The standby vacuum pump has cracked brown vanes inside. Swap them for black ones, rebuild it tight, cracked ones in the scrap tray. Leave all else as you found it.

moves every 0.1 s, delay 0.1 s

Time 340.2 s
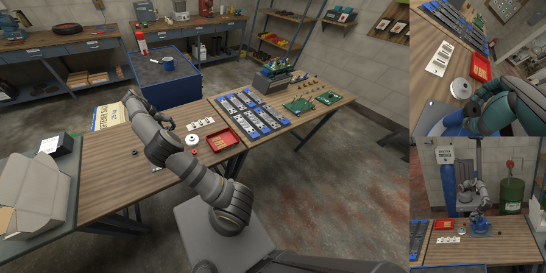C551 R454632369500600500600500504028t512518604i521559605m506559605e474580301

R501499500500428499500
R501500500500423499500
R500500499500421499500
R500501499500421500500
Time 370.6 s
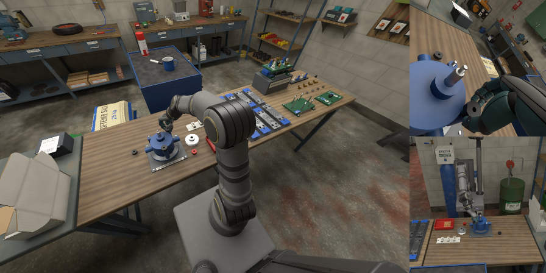C551 R454633369500600500413500548025t514521604i520558605m505558605e515551299

R500499501500501500500t500516495i499493498m500493498
R500500501500510500500t501525491i499489497m500489496
R500500501500524499500t502531487i499486496m499486495
R501500501499536499500t502532486i498486495m499486494
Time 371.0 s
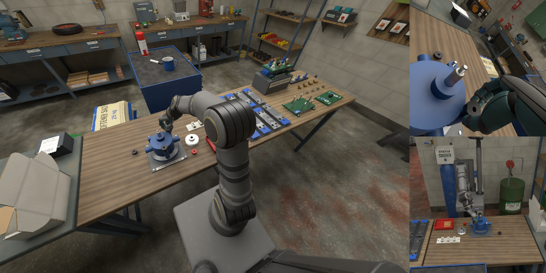C551 R454633369500600500414500550022t514522604i520557605m505557604e514551298

R501500501500542500500t503532486i498485495m499484494
R500500501500544501500
R500500501500545501500
R500500501500548501500
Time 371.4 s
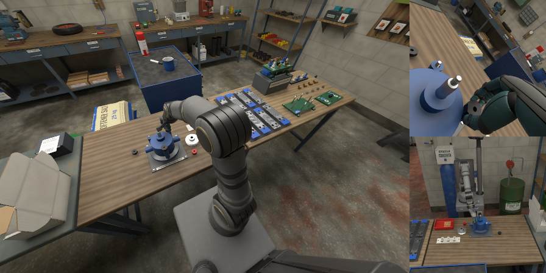C551 R454633369501600499442501581021t514523604i520556605m504557605e510550292

R501500502501556500500
R501500502501566499500
R502499502501573499500
R502499502502574499500e444533500
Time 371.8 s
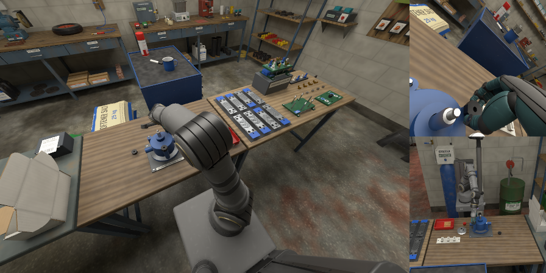C551 R453633369500600498497502600021t513523604i520556605m504557605e500552287

R502500501501561499500
R503500500501545499500
R503500499500533500500
R503500499499528500500t510532486m500483493
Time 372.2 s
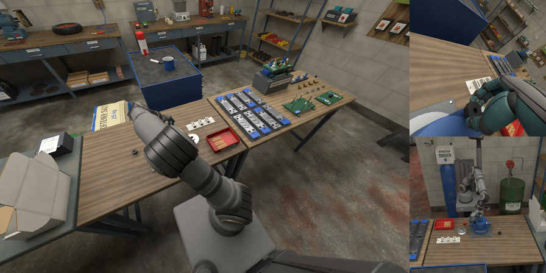C551 R454632369500600500562500578021t508523604i521554605m505558605e485561287

R503500499499527500500
R503500499499526500500
R503500498499526500500t513532486m497482492
R504500498499525500500
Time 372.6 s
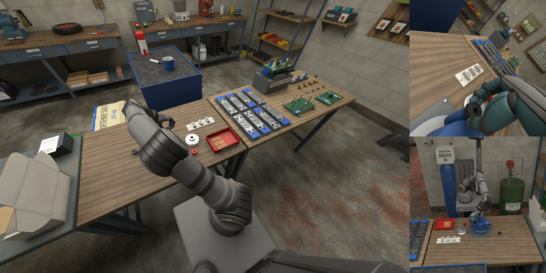C551 R453632369500600501583499556020t507523604i521554604m508558605e480567290

R504500498499519500500
Rt514532485
R503500498
Rt515532485i496487495
